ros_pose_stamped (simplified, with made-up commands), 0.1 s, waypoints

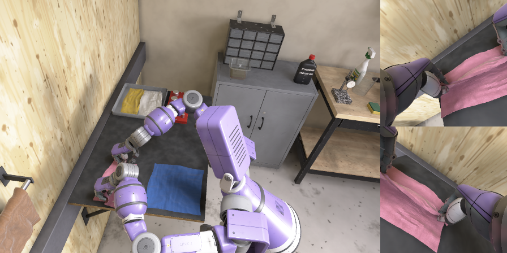R 614 -179 923, 0 0 -100, 100 -4 0, 0, tips 16 35 125, 21 50 125, 4 51 126, -12 47 122. L 619 5 936, 0 1 -100, -100 0 0, 0, tips 16 -41 123, 22 -56 125, 4 -55 124, -12 -52 122. Base. Camera 294 620 1980, 0 -73 -69, -99 -9 9
right_pose: {position: {x: 0.6142, y: -0.1785, z: 0.9227}, orientation: {x: -0.722, y: -0.692, z: -0.001, w: 0.001}}
right_gripper: {position: 0.0004}
right_thumb: {thumb_x: 0.0160, thumb_y: 0.0348, thumb_z: 0.1253}
right_index: {index_x: 0.0211, index_y: 0.0497, index_z: 0.1253}
right_middle: {middle_x: 0.0042, middle_y: 0.0509, middle_z: 0.1257}
right_ring: {ring_x: -0.0124, ring_y: 0.0467, ring_z: 0.1219}
left_pose: {position: {x: 0.6192, y: 0.0053, z: 0.9363}, orientation: {x: -0.709, y: 0.706, z: 0.003, w: 0.001}}
left_gripper: {position: 0.0000}
left_thumb: {thumb_x: 0.0161, thumb_y: -0.0412, thumb_z: 0.1228}
left_index: {index_x: 0.0216, index_y: -0.0557, index_z: 0.1251}
left_middle: {middle_x: 0.0036, middle_y: -0.0550, middle_z: 0.1240}
left_ring: {ring_x: -0.0120, ring_y: -0.0516, ring_z: 0.1218}
base: {forward: 0.0000, left: 0.0000, turn_left: 0.000}

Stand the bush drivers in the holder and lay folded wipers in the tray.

right_pose: {position: {x: 0.6142, y: -0.1786, z: 0.9197}, orientation: {x: -0.720, y: -0.694, z: 0.001, w: 0.001}}
right_gripper: {position: 0.0000}
right_thumb: {thumb_x: 0.0169, thumb_y: 0.0543, thumb_z: 0.1185}
right_index: {index_x: 0.0203, index_y: 0.0423, index_z: 0.1216}
right_middle: {middle_x: 0.0045, middle_y: 0.0461, middle_z: 0.1230}
right_ring: {ring_x: -0.0124, ring_y: 0.0466, ring_z: 0.1219}
left_pose: {position: {x: 0.6192, y: 0.0053, z: 0.9334}, orientation: {x: -0.708, y: 0.706, z: 0.002, w: -0.005}}
left_thumb: {thumb_x: 0.0167, thumb_y: -0.0501, thumb_z: 0.1196}
left_index: {index_x: 0.0208, index_y: -0.0480, index_z: 0.1222}
left_middle: {middle_x: 0.0038, middle_y: -0.0531, middle_z: 0.1231}
left_ring: {ring_x: -0.0120, ring_y: -0.0524, ring_z: 0.1218}
base: {forward: 0.0000, left: 0.0003, turn_left: 0.000}
